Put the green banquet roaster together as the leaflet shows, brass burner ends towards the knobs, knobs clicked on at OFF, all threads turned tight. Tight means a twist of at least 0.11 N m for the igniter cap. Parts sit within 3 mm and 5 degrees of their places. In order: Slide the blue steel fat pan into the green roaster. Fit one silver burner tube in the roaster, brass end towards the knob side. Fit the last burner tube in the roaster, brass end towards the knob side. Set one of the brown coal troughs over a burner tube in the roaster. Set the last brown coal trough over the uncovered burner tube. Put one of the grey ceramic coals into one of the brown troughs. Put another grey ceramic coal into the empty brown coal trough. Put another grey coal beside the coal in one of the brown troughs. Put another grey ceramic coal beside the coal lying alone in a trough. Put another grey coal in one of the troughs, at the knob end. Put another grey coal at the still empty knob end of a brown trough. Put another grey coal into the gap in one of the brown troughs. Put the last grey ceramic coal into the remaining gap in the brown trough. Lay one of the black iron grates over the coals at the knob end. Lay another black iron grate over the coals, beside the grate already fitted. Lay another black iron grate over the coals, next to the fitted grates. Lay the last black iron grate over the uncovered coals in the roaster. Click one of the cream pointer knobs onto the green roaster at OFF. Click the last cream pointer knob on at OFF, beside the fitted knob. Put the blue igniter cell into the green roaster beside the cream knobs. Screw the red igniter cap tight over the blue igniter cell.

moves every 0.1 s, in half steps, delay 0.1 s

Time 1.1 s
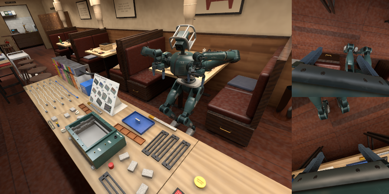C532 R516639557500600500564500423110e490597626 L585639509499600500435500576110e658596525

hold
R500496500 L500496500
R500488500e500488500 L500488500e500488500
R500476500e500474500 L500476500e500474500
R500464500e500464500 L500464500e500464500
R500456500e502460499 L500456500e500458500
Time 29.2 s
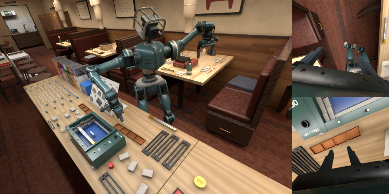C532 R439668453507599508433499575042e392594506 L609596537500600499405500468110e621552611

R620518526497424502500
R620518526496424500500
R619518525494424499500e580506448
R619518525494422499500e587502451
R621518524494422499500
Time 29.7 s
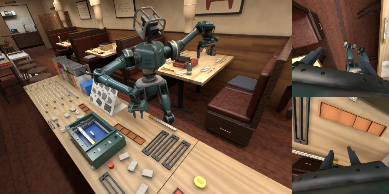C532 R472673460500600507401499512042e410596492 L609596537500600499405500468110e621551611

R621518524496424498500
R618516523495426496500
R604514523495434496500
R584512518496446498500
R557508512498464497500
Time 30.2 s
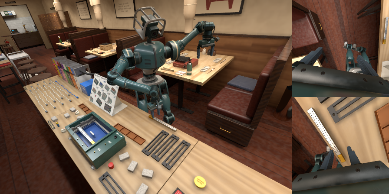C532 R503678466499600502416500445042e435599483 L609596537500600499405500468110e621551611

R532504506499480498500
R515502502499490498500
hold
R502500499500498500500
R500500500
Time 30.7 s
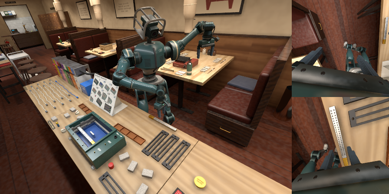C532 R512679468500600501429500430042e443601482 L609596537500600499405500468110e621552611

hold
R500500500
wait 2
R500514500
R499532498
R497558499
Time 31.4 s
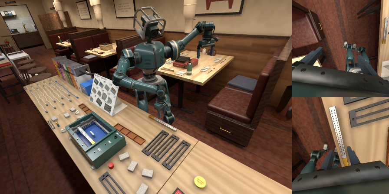C532 R512680468500600501429500429042e443601482 L609596537500600499405500468110e621552611

R497574499499500498500
R498570501e510534505
R500554500e514522503
R500534500
R500520500
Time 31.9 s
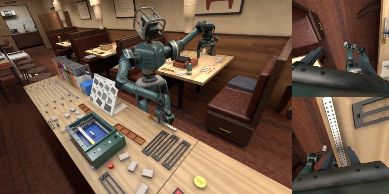C532 R512697468500600501429500429042e446609483 L609596537500600499405500468110e621552611

R499510498
hold
hold
R501500502500500500473
hold
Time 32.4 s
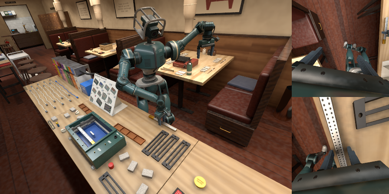C532 R512699468500600500429500429042e447611483 L609596537500600499405500468110e621552611

hold
hold
hold
hold
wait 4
R500484500
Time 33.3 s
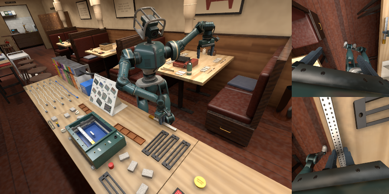C532 R512700468500600500429500429023e447611483 L609596537500600499405500468110e621552611

R497466499
R488456496500508500500
R474456495500520500500
R445456492500540500500
R418456490501558502500
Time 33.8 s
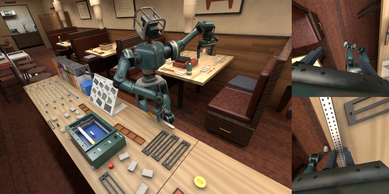C532 R507690467500600500422500437023e442606483 L609596537500600499405500468110e621552611

R400456487503572501500
R392454485500578500500
R389452484500580500500
R390450486501580502500e408470541
R390450486501580502500e412470548
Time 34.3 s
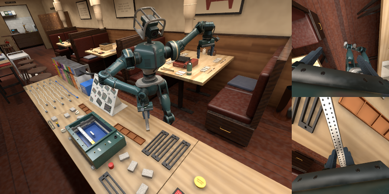C532 R480678464501600500400501502023e416599489 L609596537500600499405500468110e621552611

R389452484501580502500e418478554
R386460484501582502500e423484558
R384468485501584502500e431488559
R383482486500586500500e438494560
R381492482500586500500
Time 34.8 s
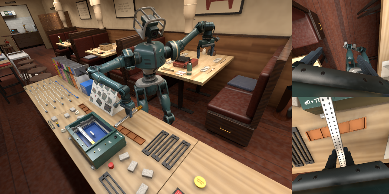C532 R449667460500600501430500571023e395594503 L609596537500600499405500468110e621552611

R379498483501588502500
R379498483501588502500
R379498483501586502500
R379500483501586502500
R379500483498586501500
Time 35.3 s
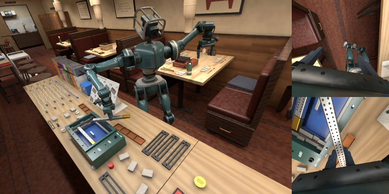C532 R416667456500600501505499600023e383594518 L609596537500600499405500468110e621552611

R384500485498584501500
R400498487501572502500
R423498489501556502500
R451498493500536500500
R472498496498520501500
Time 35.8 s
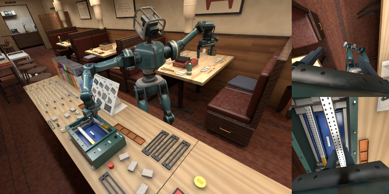C532 R390667452500600501565499576023e380594524 L609596537500600499405500468110e621552611

R486498497498510501500
R494500499500506500500
hold
R500498500
hold
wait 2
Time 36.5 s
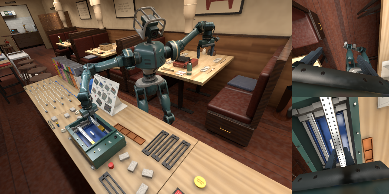C532 R387667452500600501571499571023e380594524 L609596537500600499405500468110e621552611

R500514500
R500534500
R501562502499500503500
R501578502
R501572502
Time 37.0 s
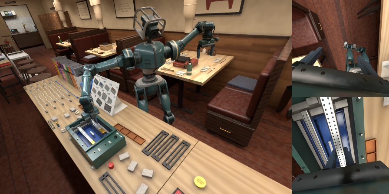C532 R387677452499600501571500571023e381596522 L609596537500600499405500468110e621552611

R501554502e510508482
R501534502e508500486
R500518500
R500510500
R500506500
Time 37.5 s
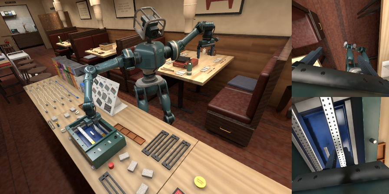C532 R387688452499600501571500571023e383597518 L609596537500600499405500468110e621552611

hold
hold
R500502500498500497512
R500500500
hold
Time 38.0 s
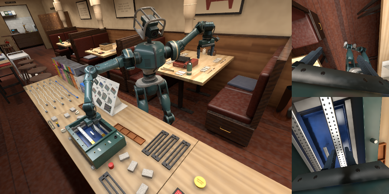C532 R387689452499600501571500571033e384598517 L609596537500600499405500468110e621552611

hold
hold
hold
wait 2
R500482500
R500460500
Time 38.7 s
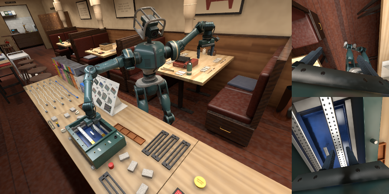C532 R387688452500600500571500571035e383598518 L609596537500600499405500468110e621552611

R500432500
R502414499500498500500
R509422499500484500500
R521444499501468502535
R536470497501442502500
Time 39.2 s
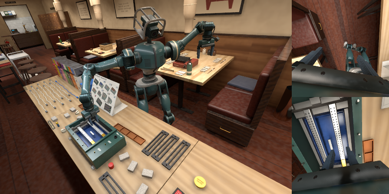C532 R388670452500600500565500576035e380595523 L609596537500600499405500468110e621552611

R551488494500420500500
R561498495500408500500
R562502497502404499500
R562502497502404499500
R561502495500404500500
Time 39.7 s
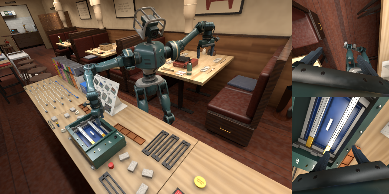C532 R403667451500600501493499600070e381594521 L609596537500600499405500468110e621552611

R561502495500404500500e515494474
R562504497500402500500e515494472
R563504496500402500500e518496472
R561502495500404500500
R561500495500404500500
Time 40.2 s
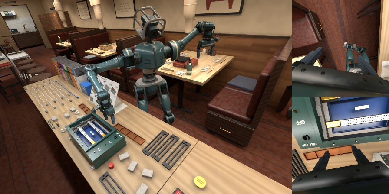C532 R420668450499600500417499556070e386594514 L609596537500600499405500468110e621552611

R562504497502404499500
R561502495502404499500
R559504496500404500500
R554512497500412500500e525498472
R549522495500422500500e529502470
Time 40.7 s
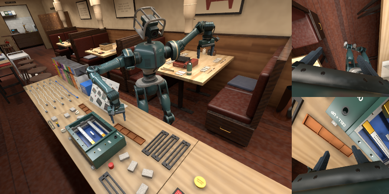C532 R436669449499600500404499470070e392595506 L609596537500600499405500468110e621551611

R543538497499432498500e526508474
R537552498499442498500
R525544499500460500500
R513528499500478500500
R506514499500490500500
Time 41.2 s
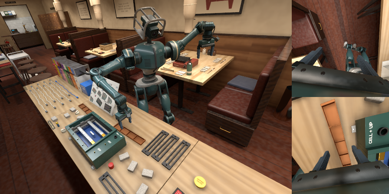C532 R445679448499600500432499427070e399597500 L609596537500600499405500468110e621552611

R503506501500496500500
R503502501500498500500
hold
R500500500
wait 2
R500514500
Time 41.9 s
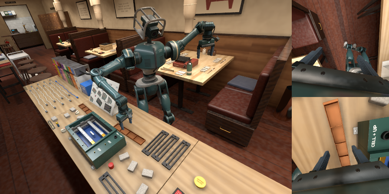C532 R446680448499600500434499424070e400598499 L609596537500600499405500468110e621552611

R500532500
R500556500
R499572498499500498500
R500568500
R500552500
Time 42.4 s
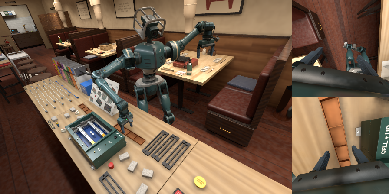C532 R446691448499600500434500425070e402602497 L609596537500600499405500468110e621552611

R500534500
R499518498
R500508500
R500504500
hold
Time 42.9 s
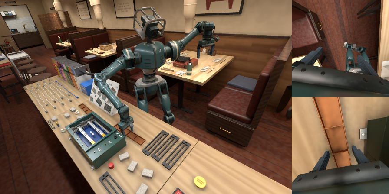C532 R446700448500600500434500425070e405606496 L609596537500600499405500468110e621552611

hold
R500500500500500500473
hold
hold
hold
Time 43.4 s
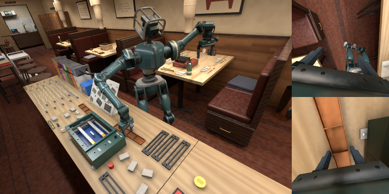C532 R446700448500600500434500424055e405606496 L609596537500600499405500468110e621552611

hold
hold
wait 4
R500482500
R500460500
R496426498
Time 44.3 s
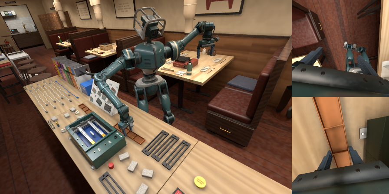C532 R445698448499600500434500424052e404606497 L609596537500600499405500468110e621552611

R485400498e472458515
R472388496e464454525
R461392494e465458527
R455414493
R451440493500502500500
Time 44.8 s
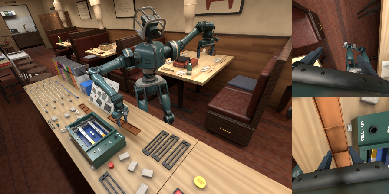C532 R439672447500600500434500425052e396595502 L609596537500600499405500468110e621552611

R430466490
R406484485500504500500
R388496483
R381500482501504502500
R378502482
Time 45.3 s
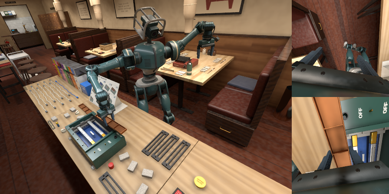C532 R416666443500600500433500426052e389594510 L609596537500600499405500468110e621552611

R378506482498504501500
R378510482498504501500
R381510482
R399508485500502500500
R419506487
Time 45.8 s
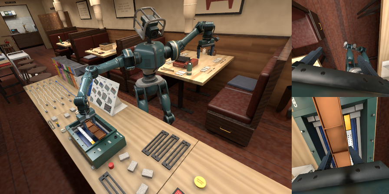C532 R383668439500600500431500428052e387595512 L609596537500600499405500468110e621552611

R447504491499502503500
R472502494
R489500497
R494500499
R497500499
